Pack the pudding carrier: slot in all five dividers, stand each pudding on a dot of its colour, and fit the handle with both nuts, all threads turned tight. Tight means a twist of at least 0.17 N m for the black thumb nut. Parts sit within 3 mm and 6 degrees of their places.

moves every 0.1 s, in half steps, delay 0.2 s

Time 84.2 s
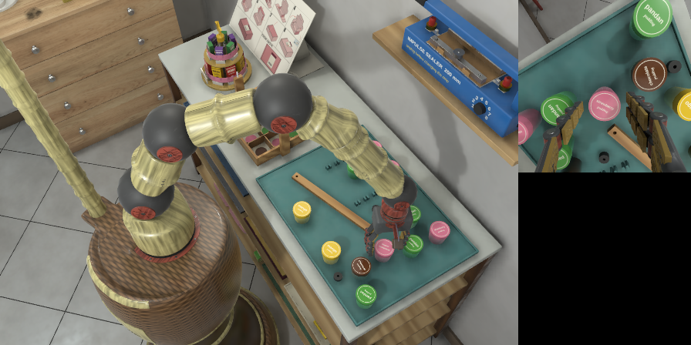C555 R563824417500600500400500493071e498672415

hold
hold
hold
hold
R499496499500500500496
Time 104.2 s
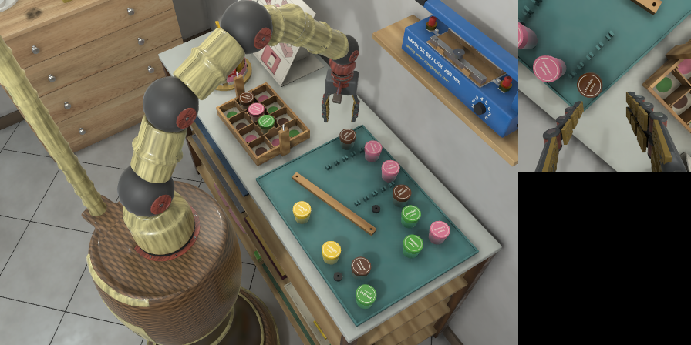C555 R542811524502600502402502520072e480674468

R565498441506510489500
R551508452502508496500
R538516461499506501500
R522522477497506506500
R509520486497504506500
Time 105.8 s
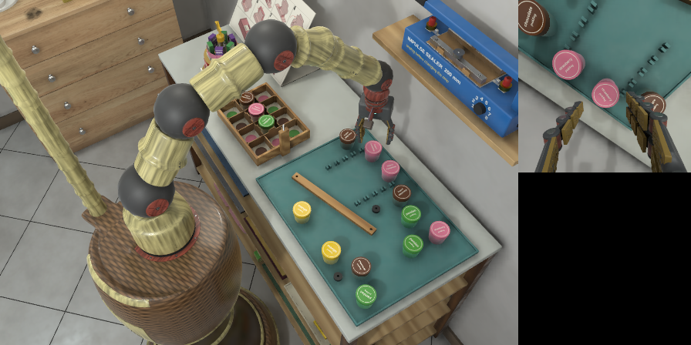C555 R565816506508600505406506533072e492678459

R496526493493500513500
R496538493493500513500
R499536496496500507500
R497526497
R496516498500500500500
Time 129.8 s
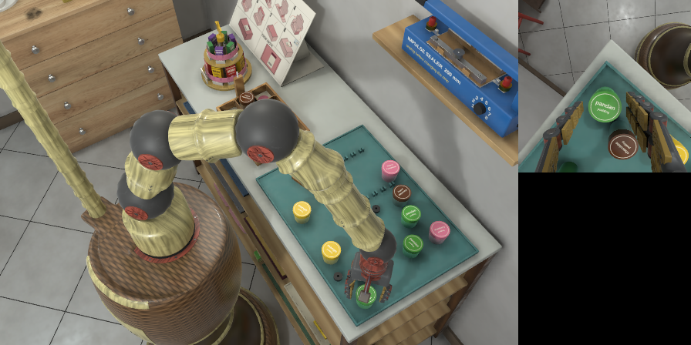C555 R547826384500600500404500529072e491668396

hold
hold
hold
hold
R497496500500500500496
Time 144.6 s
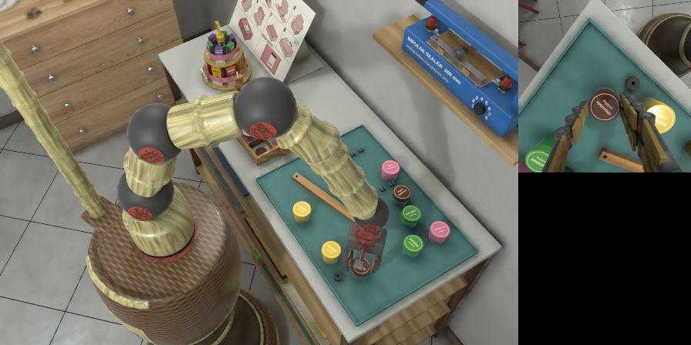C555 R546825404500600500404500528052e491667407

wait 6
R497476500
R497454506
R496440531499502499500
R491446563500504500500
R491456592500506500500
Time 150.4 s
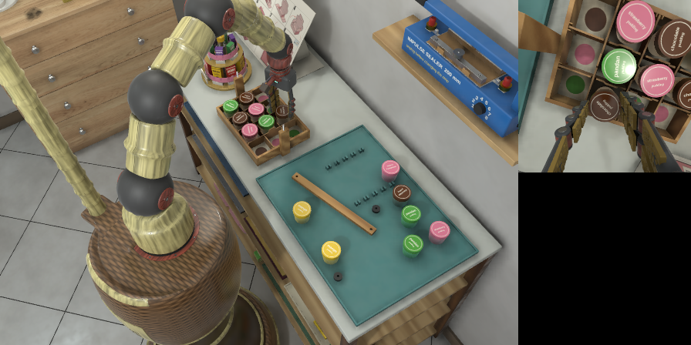C555 R494824546500600500418500557051e459675484

hold
hold
hold
hold
hold
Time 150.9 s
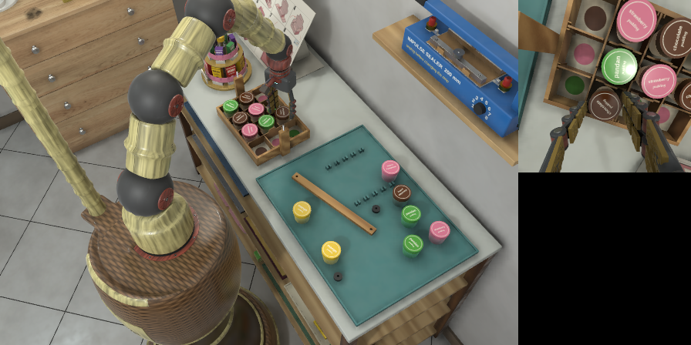C555 R494825546500600500418500557060e459676485

R500476494
R504456490500502500512
R521446469500508500500
R537454443500514500500
R553468422501518501500
R562478411500520500500
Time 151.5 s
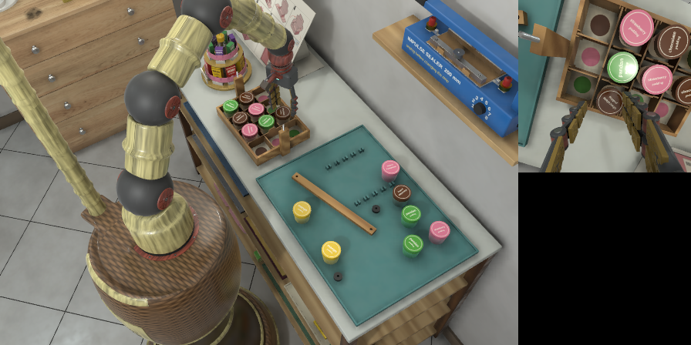C555 R497816540501600500421501561061e459669479

R565488405500520500500
R565490405500520500500
R563492404497522500500
R563492404497522500500
R565494405499520499500
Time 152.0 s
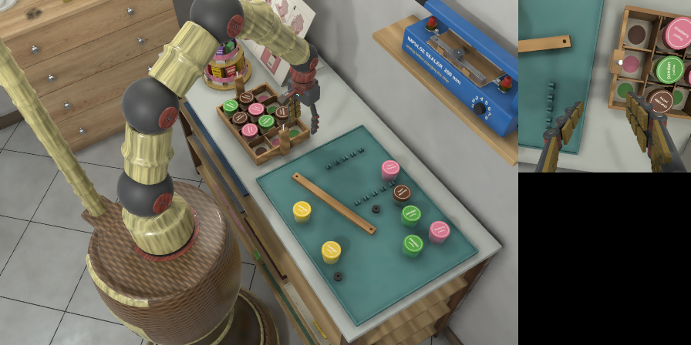C555 R513813519500600501432499573072e466664468

R565494405499520499500
R563494407499520499500
R563494407499520499500
R562494405499520499500
R562494405499520499500
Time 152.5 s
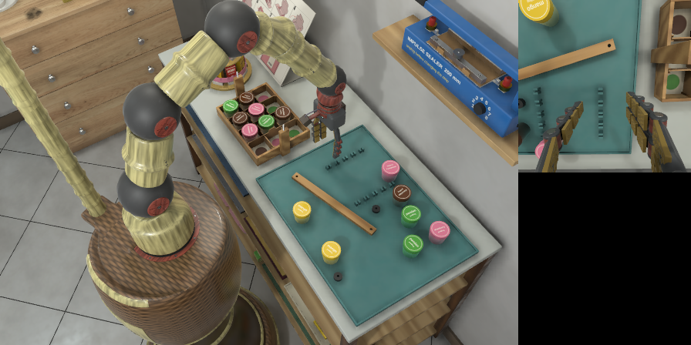C555 R530812495500600501447499585072e474662455

R563494407499520499500
R563494407499522499500
R563494407497522500500
R560494407497520500500
R562492408499520499500
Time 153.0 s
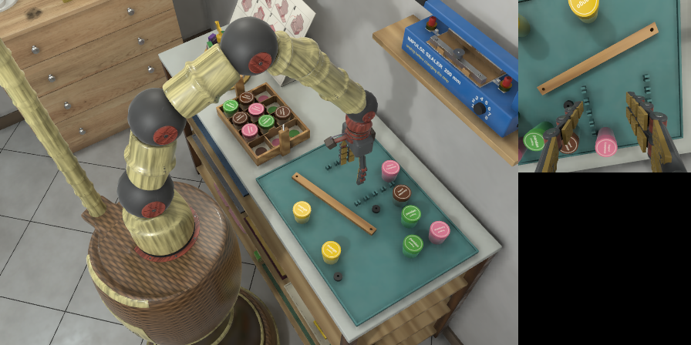C555 R547811471500600501464499593072e483663443

R562492408499520499500
R562492408499520499500
R560494407499520499500
R560494407499520499500
R560492410499520499500
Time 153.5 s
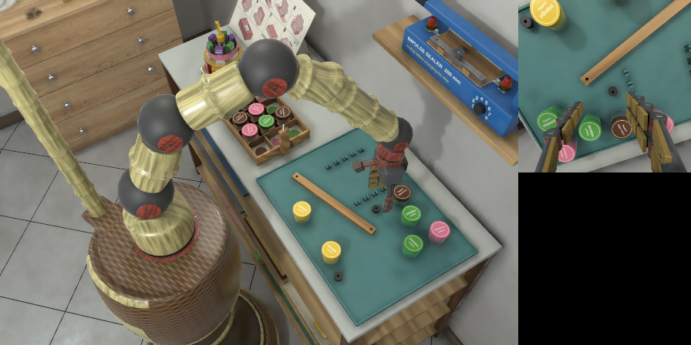C555 R564810447499600501482499598072e492666430

R554494418497518497500
R547500425499516499500
R540508440499514499500
R531516454499512499500
R516522471499510499500
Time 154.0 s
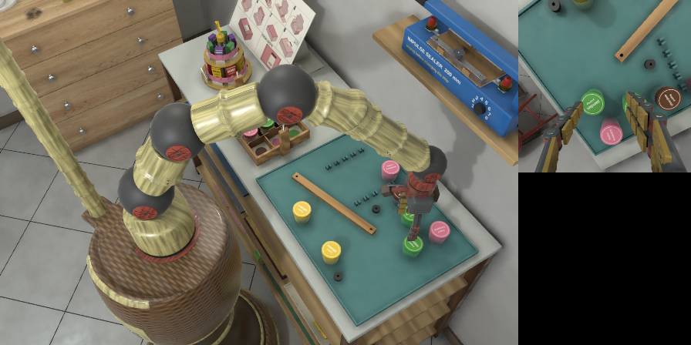C555 R581811424500600501500499600072e501673418

R507520485499506499500
R500512494
hold
hold
R497496500
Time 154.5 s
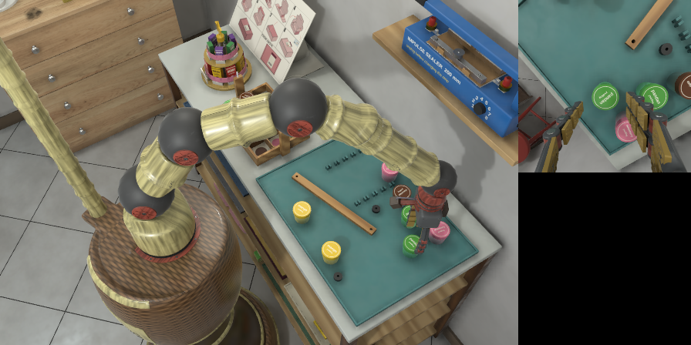C555 R584816420500600500505500600072e504677416

hold
hold
R496496501
R494496503
hold
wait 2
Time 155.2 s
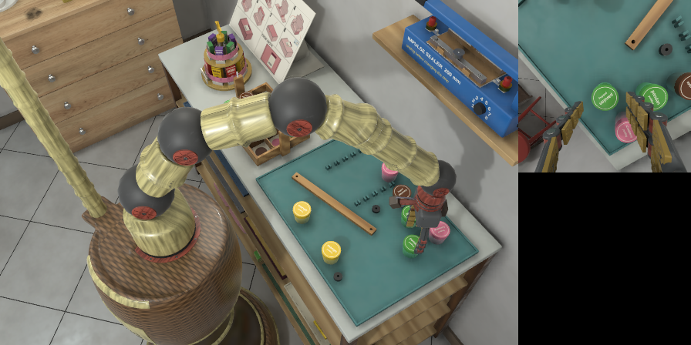C555 R584816420500600500504500600072e504677416

R496510498
R494526500
R494536500
R497534500
R497526500
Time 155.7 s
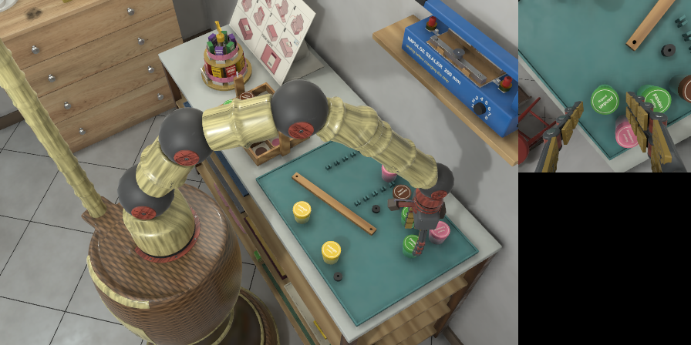C555 R583820420500600500504500600072e505678416

R496518498
hold
hold
hold
R497496500500502500477
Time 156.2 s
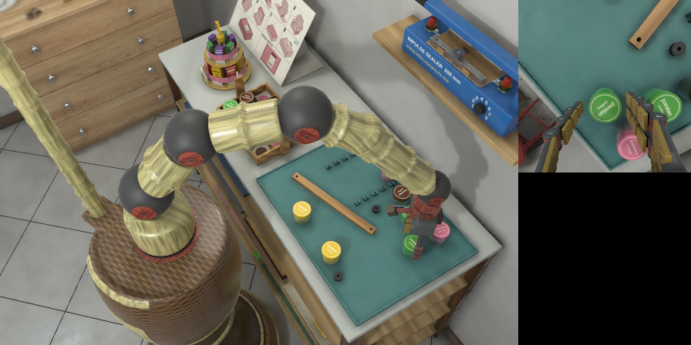C555 R583826420500600500504500600072e507683416

hold
hold
hold
hold
hold
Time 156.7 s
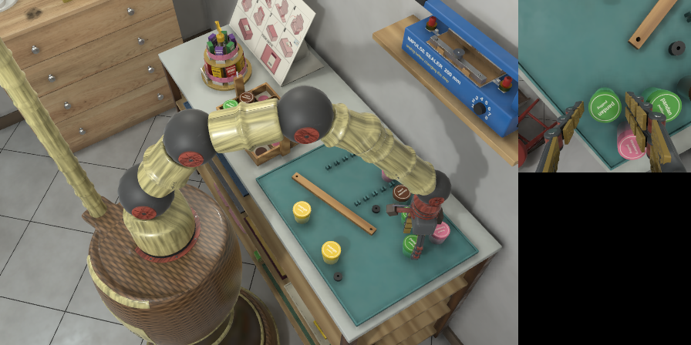C555 R583826420500600500505500600063e507683416

hold
hold
hold
R497496500500500500496
hold
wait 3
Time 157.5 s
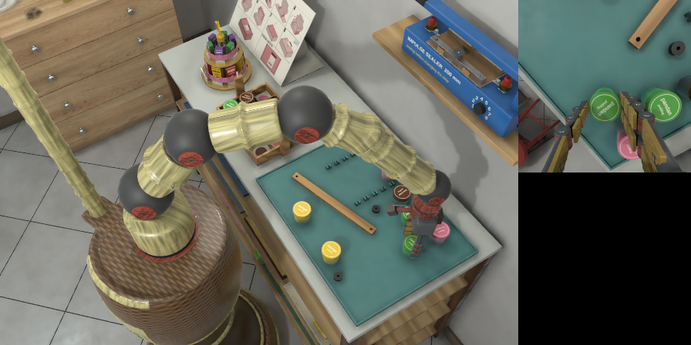C555 R583826420500600500505500600051e507683416

hold
R497474500
R497450500
R493424507
R481414518
R469412540
R456424561
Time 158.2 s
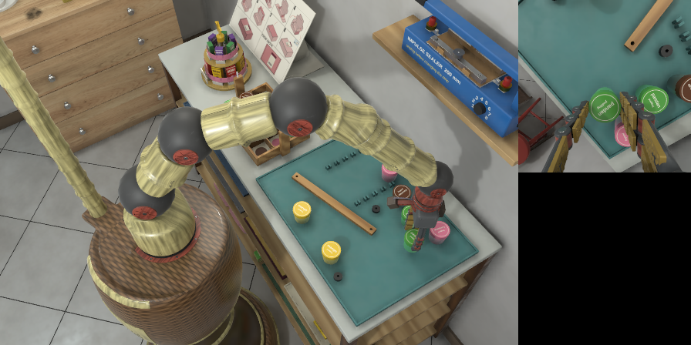C555 R582813422500600500505500600051e502674417

R444446581
R438462589
R434480593
R434490593
R433496592
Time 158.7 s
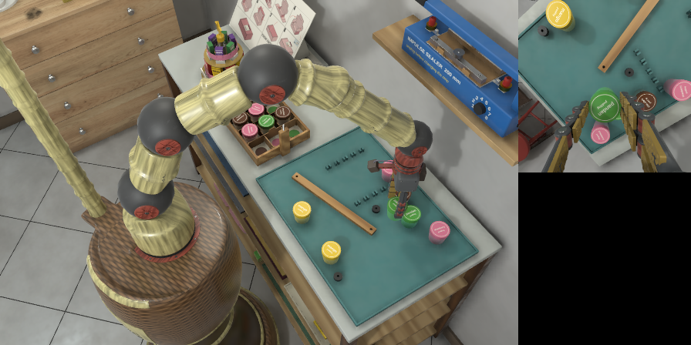C555 R568800442500600499505501600051e489662426

R433498592503502500500
R432498594
R432498594
R432498594
R432500594
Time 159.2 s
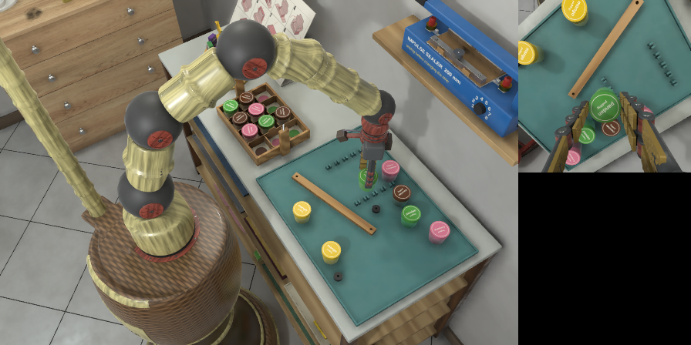C555 R552800464501600500506500600051e482658435

R434498593
R434498593
R434498593501502501500
R432500594
R432498594
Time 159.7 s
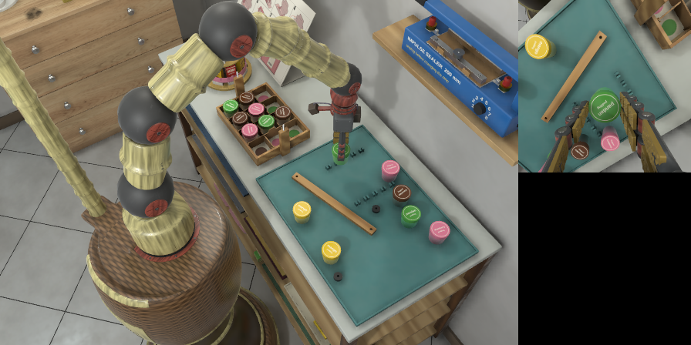C555 R535801488501600499506501600051e473657446

R434498593
R434498593
R434500593
R434498593
R435498592
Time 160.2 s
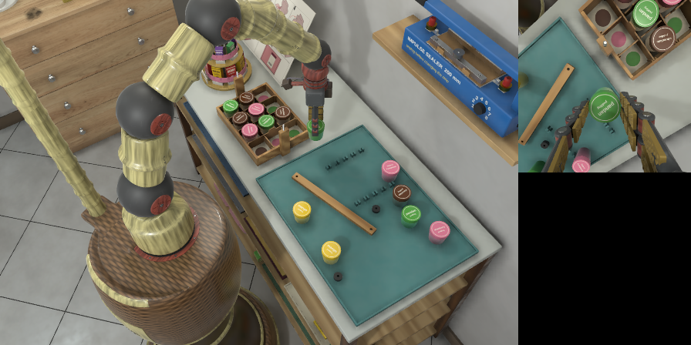C555 R517801513500600499507501600051e466657458

R435498592
R435498592
R435498592503502500500
R437500590
R443500585
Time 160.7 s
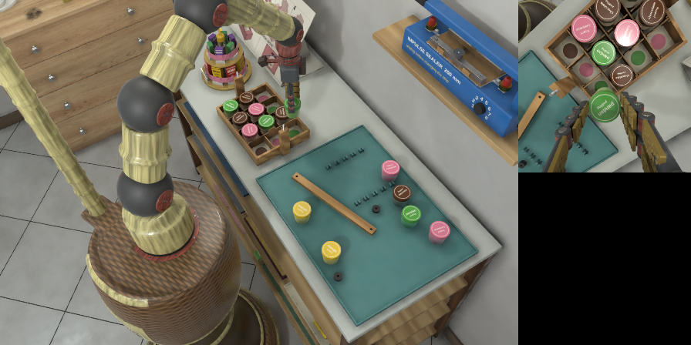C555 R500802537501600499507501600051e458661471

R449504574501500501500
R459512558
R468518544
R481522526
R491522511
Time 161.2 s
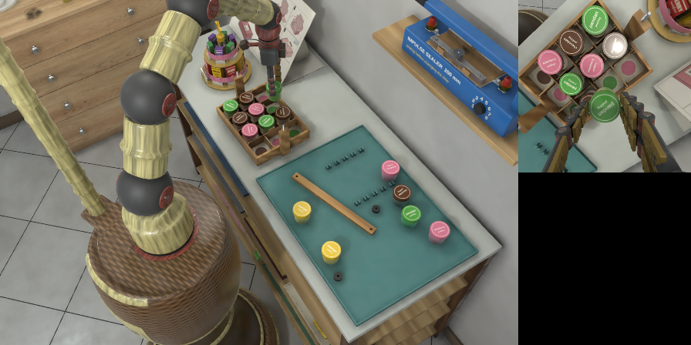C555 R486805557501600499508501600051e452667483

R499512501
R500502497
hold
hold
hold
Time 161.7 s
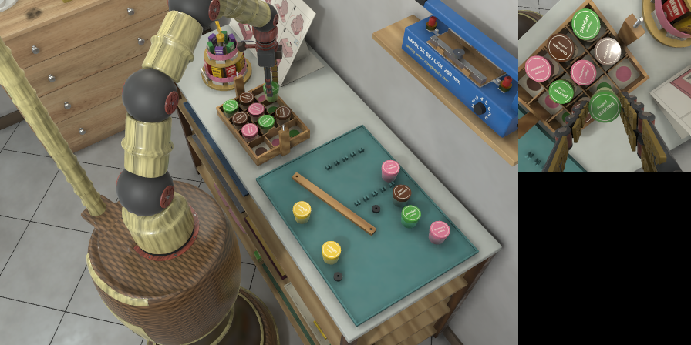C555 R484809560500600500508500600051e451671486

hold
R502496496
R503496494
hold
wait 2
R500510497
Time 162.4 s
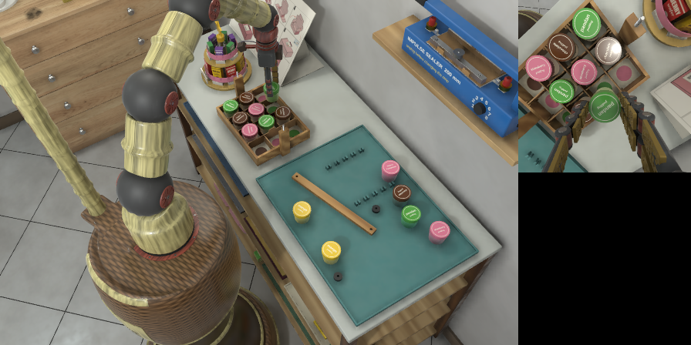C555 R484809560500600500508500600051e451671486

R499528499
R500544497
R501546499
R500542497
R500536497
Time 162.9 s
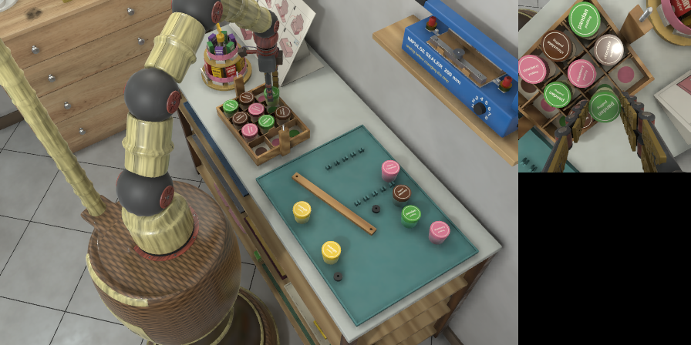C555 R484816560500600499508501600051e452674488

R499526496
R499518496501500501510
R500508497501500501508
hold
Re503502511
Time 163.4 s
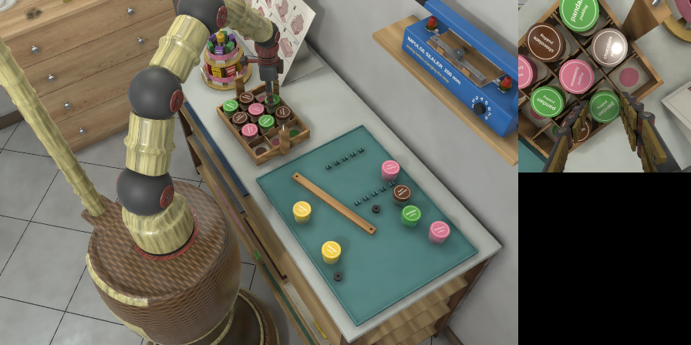C555 R484825560500600500508500600051e454680492

R500494497
hold
hold
hold
R502474496
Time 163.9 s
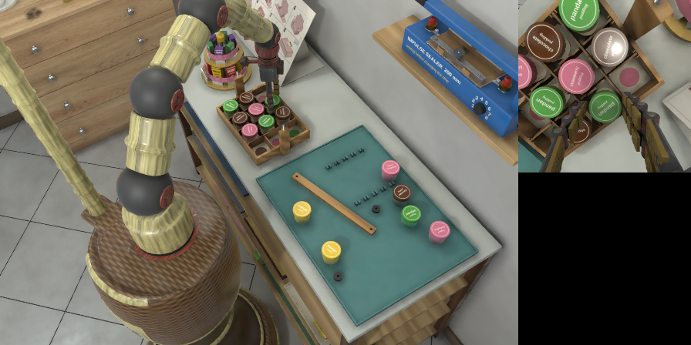C555 R484825560500600500508500600060e454680492

R506454492500500500512
R527446477501502499500
R549458453
R571468438500504500500
R582476430
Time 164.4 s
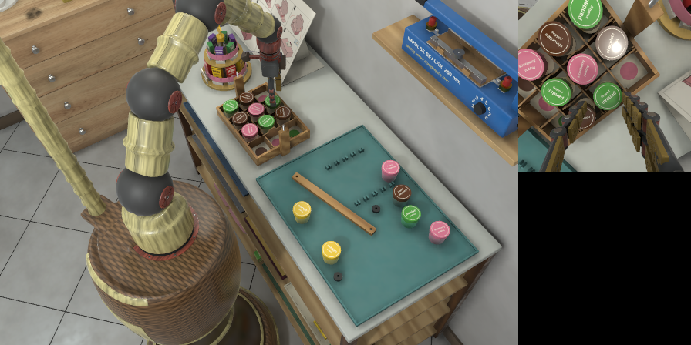C555 R488817557500600500509500600062e454675489

R584486426497502500500
R585488427499502499500
R584492426499504499500
R585492424
R587492426500504500500
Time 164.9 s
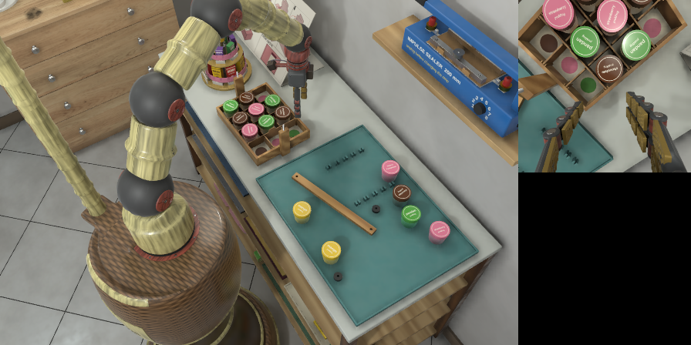C555 R512813538500600500512500599072e466670476

R587492426
R587494426499504499500
R587494426
R585492427499502499500
R584492426499502499500
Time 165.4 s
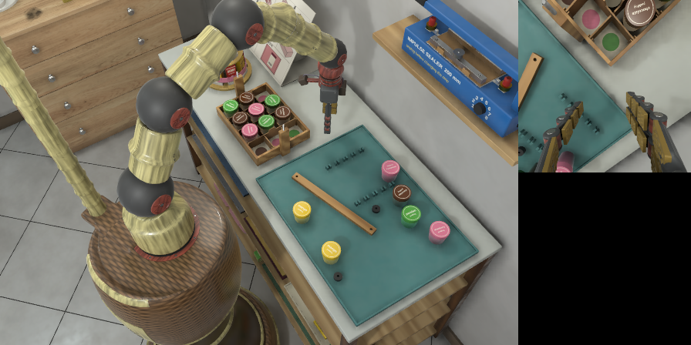C555 R535811519500600500515500599072e478670466

R584492426502504496500
R584494426503504492500
R584492429505504487500
R582492430506502486500
R577494435506502486500
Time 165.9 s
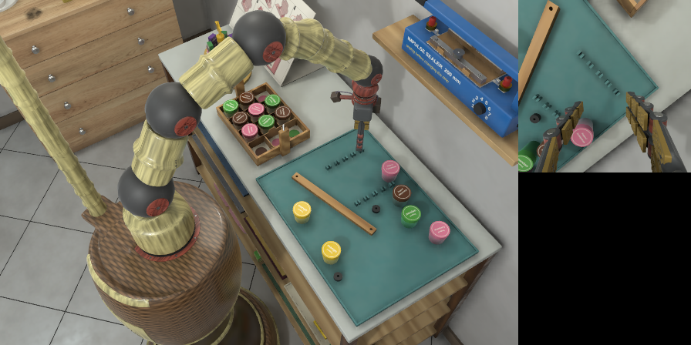C555 R556811502503600502517497598072e486671458

R567500442505502487500
R552508453502502493500
R541516464499502499500
R525522477496502504500
R512522489496502507500
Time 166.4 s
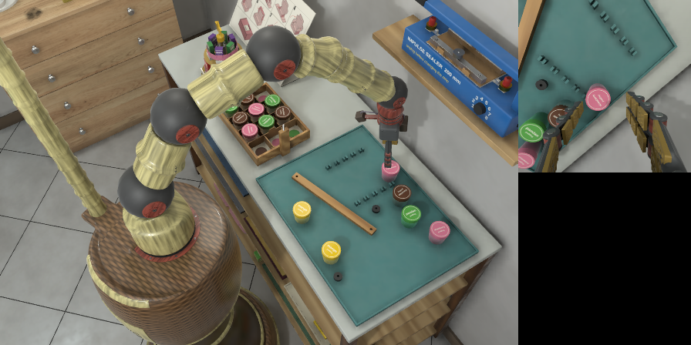C555 R575812486510599506519492598072e495675448

R502512496
hold
hold
hold
hold
